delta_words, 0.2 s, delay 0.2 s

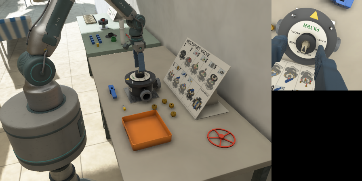R -16 581 1199, 0 100 -1, -30 1 96, 64. Base. Camera 749, -3 53 85, 100 5 0

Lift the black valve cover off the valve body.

R down 35 cw 1 B500500500
